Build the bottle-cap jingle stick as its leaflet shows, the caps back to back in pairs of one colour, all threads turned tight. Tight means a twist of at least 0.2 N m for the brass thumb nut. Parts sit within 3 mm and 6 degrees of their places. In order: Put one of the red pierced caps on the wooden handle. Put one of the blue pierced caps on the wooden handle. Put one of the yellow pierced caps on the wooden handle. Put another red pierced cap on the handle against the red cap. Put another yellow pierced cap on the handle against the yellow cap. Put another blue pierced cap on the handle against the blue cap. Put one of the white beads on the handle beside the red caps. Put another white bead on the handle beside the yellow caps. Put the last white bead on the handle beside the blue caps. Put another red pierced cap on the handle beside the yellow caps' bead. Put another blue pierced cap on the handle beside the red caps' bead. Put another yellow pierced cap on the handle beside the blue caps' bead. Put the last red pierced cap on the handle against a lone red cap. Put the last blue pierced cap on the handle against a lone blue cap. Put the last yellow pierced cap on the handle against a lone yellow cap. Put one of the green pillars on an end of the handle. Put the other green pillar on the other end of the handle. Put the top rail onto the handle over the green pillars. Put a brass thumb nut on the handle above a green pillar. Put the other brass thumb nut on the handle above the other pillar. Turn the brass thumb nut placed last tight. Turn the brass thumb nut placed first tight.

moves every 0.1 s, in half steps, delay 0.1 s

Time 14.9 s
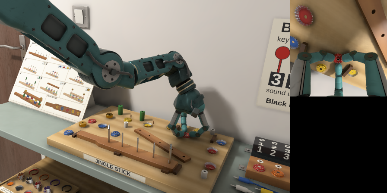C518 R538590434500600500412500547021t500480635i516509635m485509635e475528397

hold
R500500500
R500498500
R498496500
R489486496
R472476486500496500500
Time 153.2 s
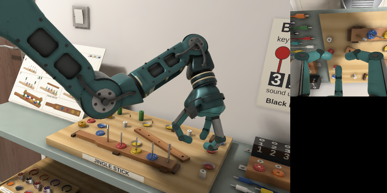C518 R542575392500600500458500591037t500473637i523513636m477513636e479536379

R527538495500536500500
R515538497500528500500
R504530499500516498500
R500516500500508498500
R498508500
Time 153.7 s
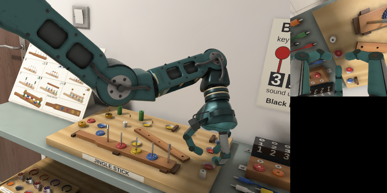C518 R547584391500600500481500598037t500473637i523513636m477513636e484532379

hold
hold
hold
R502510502
R502520502
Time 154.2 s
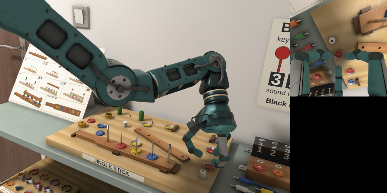C518 R547585391500600500481500598037t500473637i523513636m477513636e484532379

R502524502
R500524500
R500518500
R500512500
hold
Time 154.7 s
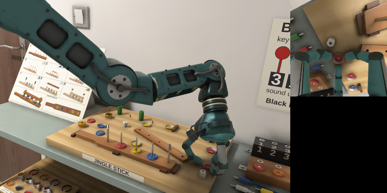C518 R547590391500600500481500598037t500473637i523513636m477513636e484531380

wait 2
Rt500505500i496498500m504498500
hold
Rt500505500
Rt500503500i496498500m504498500
Rt500503500i496498500m504498500
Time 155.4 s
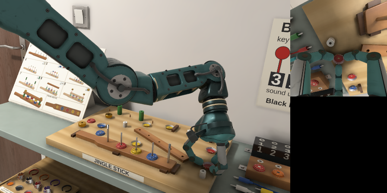C518 R547591391500600500481500598028t500478636i520511636m480511636e484531380

Rt500503500i496498500
Rt500500499i498499499m501499499
Rt500501498i496498497m503498497
Rm504498497
R500500500
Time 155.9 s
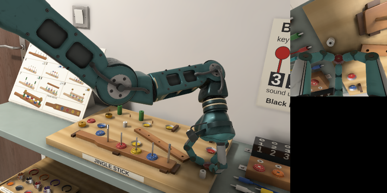C518 R547590391500600500481500598025t500479636i518510636m482511636e484531380

R498488500t500502499i496498498
R496470501500498502500i495497497m505497497
R487460504500490500500t500503498m506497497
R474456509500476500500
R459462510498466500500
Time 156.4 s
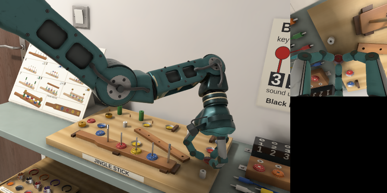C518 R545584391500600500476500597025t500479636i517510636m482510636e481534379

R450470514498462500500
R446480516500462500500i495497497
R446486516500462502500
R444490515500462502500
R443492517500462500500
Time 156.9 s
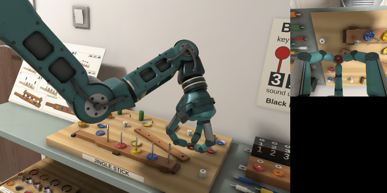C518 R532578395500600500445500583024t500478636i517510636m482510636e468544378

R443492517500462500500
R444492515500462502500
R444492515500462502500
R444492515500464500500
R443490517500464500500
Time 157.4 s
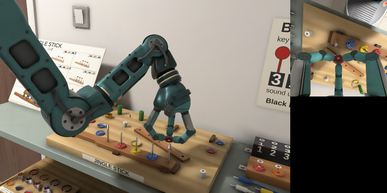C518 R517575400500600499419501559024t500478636i517510636m482510636e456551375

R443490517500462502500
R443492517500462502500
R443492517502462500500
R444492515502464500500
R444490515500462502500t500504497i495496497m504496497
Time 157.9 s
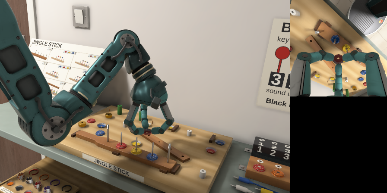C518 R502573404501600500404501528024t500478636i517510636m482510636e446555371

R444492515500462502500i495496497m504496497
R444492515500464502500i496496497m504496497
R453492513500468500500i496496497m504496497
R467494510500476500500i496496497m504496497
R480498506502486502500i496496497m504496497
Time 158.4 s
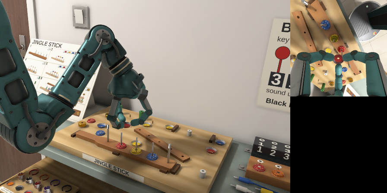C518 R488571408501600499400501497025t500478636i517510636m482510636e439557368

R489500504502494502500i496495497m504496497
R494500501i496495497m504496497
R496500501500498500500i496495497m504496497
Ri496495497m504496497
Ri496495497m504496497
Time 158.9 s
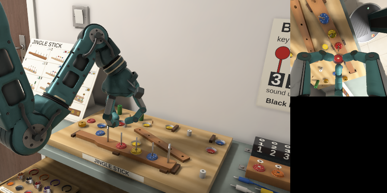C518 R486571409500600500400500492025t500478636i517510636m482510636e439557368

Ri496495497m504496497
Ri496495497m504496497
Ri496495497m504496497
Ri496495497m504496497
Ri496495497m504496497
R503506495t500505497i496495497m504496497
R509518486i496495497m504496497
R511524484i496495497m504496497
R506518491i496495497m504496497
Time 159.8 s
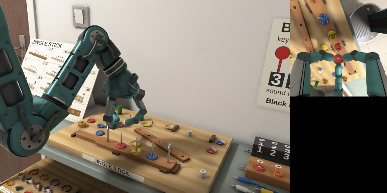C518 R487573407500600500400500492025t500478636i517510636m482510636e438557365

R500512498i496495497m504496497
R500510502i496495497m504496497
R500512502i496495497m504496497
R500514500i496495497m504496497
R500520498i496495497m504496497
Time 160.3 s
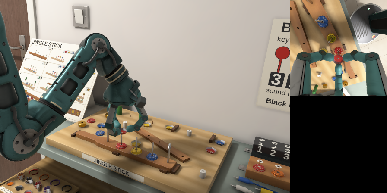C518 R487577406500600500400500492025t500478636i517510636m482510636e436558363

R500526498i496495497m503496497
R500528500i496495497m503496497
R500528500i496495497m503496498
R500522500i496495497m503496498
R500514500i496495497m503496498
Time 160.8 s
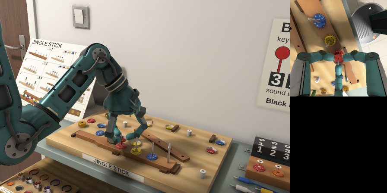C518 R487583406500600500400500492025t500478636i517510636m482510636e434558360

R500508500i496495497m503496498
Ri496495497m503496498
Ri496494497m503496498
Ri496494497m503496498
Ri496494497m503496498
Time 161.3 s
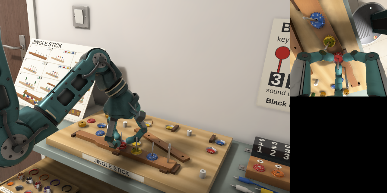C518 R487585406500600500400500492024t500478636i517510636m482510636e433558359

Rt500502499i498497499m502498499
R500498500t500500499i500500499m501500500
Rt500499500i501501500m499501500
R500496500t500498500i502501500m498501500
R500486500t500497500i503502500m497502500
R500470500t500495500i505503500m495503500
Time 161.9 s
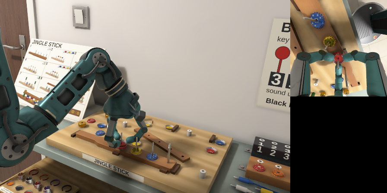C518 R487584406500600500400500492027t500477635i518511636m481511636e434558360

R507456516500508500500t500496500
R518448540500522500500t500497501i503502501
R527458567500534500500t500499501
R536482585500538500500
R539504591498538502500
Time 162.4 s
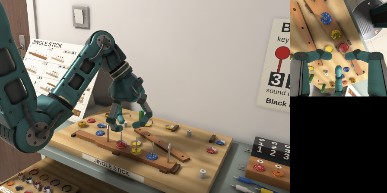C518 R492574416500600500400500509037t500472636i523513636m477513636e444554376

R538514593500538500500
R538516593500538500500
R541518592500536498500
R538522585500534498500
R530530573502532500500
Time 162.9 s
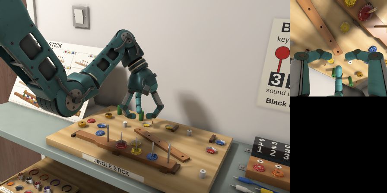C518 R502578440500600499409500542037t500473636i523513637m477513636e455541397

R522532551502526500500
R511528525500516500500
R503520507
R498512500502502498500
hold
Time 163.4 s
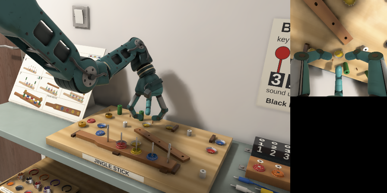C518 R506584450500600499417500556037t500473636i523513637m477513636e458535404

R500502500500500500500
hold
hold
hold
R500508500
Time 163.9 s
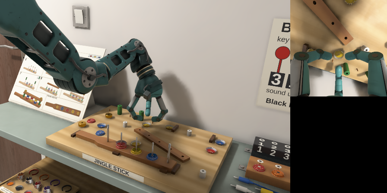C518 R506585450500600500418500557037t500473636i523513637m477513636e458535404

R500518500
R500524502
R500524502
R500518500
R500512500
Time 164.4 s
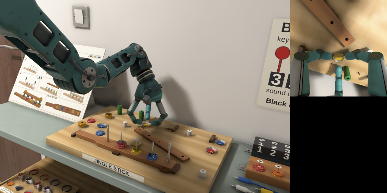C518 R506590450500600500417500556037t500473636i523513637m477513636e458535403

hold
hold
hold
Rt500506500i496497500m504498500
hold
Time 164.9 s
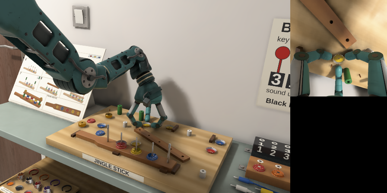C518 R506591450500600500418500557036t500473636i523513637m477513636e458535403

Ri495497500
Rt500503500i495497500m504498500
Rt500503500i495497500m504498500
Rt500498500i500500499
Rt500500499i497498498m502499499
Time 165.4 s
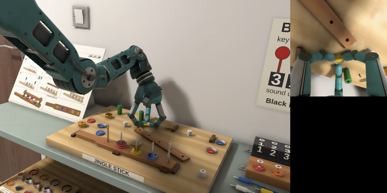C518 R506590450500600500418500557025t500479637i518510637m482511637e458535403

Rt500501498i495497496m504498497
hold
R500498498
R499490496t500502499
R498478491500498500500
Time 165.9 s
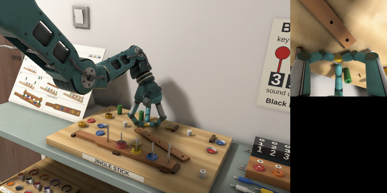C518 R506590450500600500417500556025t500478636i517510636m482510636e458535403

R495470474500492500500
R490464447500484500500
R487464424500476500500t500503498
R483466411500472500500i495497497m505497497
R482468407500470500500t500504498i494497497
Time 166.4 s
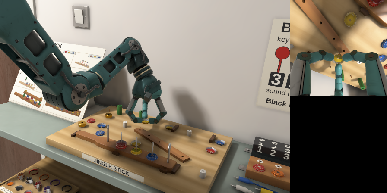C518 R503581435500600500410500543025t500478636i517510636m482510636e453545391

R482470407500470502500
R484470409498470502500
R484470409498470500500i494496496
R486474418500474500500
R488478430500478500500
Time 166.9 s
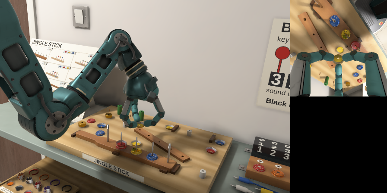C518 R499573411500600501401500517024t500478636i517510636m482510636e446554374

R492484449498484500500i495497497m504497497
R494492470498490500500t500502498i496498497m503498498
R496496487500494502500
R500498492
R501498494500498500500i496498498
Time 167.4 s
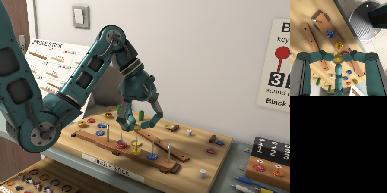C518 R497571403500600500400500508025t500478635i517510636m482510636e444556369

hold
hold
hold
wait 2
R502512490
R504524480
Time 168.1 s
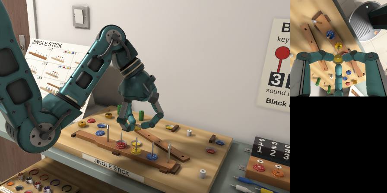C518 R497571403500600500400500507025t500478635i517510636m482510636e443556368

R503524484
R501516494
R500512500
R500512500
R500512500
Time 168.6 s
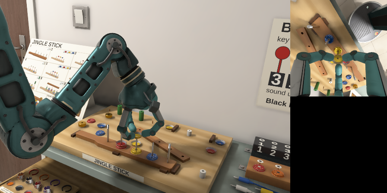C518 R498576400500600500400500507025t500478635i517510636m482510636e441557365

R500516500
R500522500
R500526500m503497498
R500528500
R500526500m503497498
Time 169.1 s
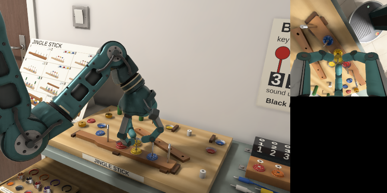C518 R498581400500600500400500507025t500478635i517510636m482510636e439557363

R500520500m503497498
R500512500m503497498
Rm503497498
Rm503497498
Rm503497498
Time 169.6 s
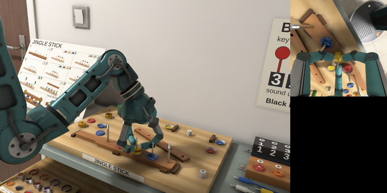C518 R498585400500600500400500507025t500478635i517510636m482510636e438558362

Rm503497498
Rt500502499i497498498m502497498
Rt500501500i499499500m501499500
Rt500499500i501500500m499500500
Rt500498500i501501500m499501500
Rt500497500i502501500m498501500
Rt500495500i506504500m495503500
hold
Rt500498500
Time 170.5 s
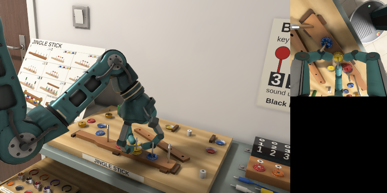C518 R498585400500600500400500507034t500473636i521512636m478513636e437558362

Rt500500501
Rt500500501
R500498500
hold
R500494500
R500480500
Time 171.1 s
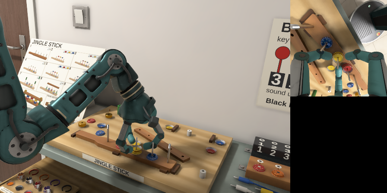C518 R498584400500600500400500507037t500473637i523513636m477513636e438558362

R497464505
R483452525
R466448548
R452464568
R443482580
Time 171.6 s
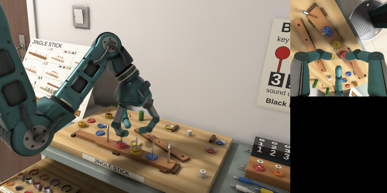C518 R492573409500600500400500507037t500473637i523513636m477513636e441556369

R440492584
R440496586
R440498584
R440500584
R443510582
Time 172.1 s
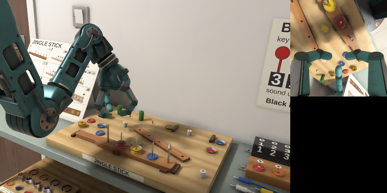C518 R476572431500600500400500508037t500473637i523513636m477513636e439553382

R446524577
R463542554
R480552529
R492546509
R498530502
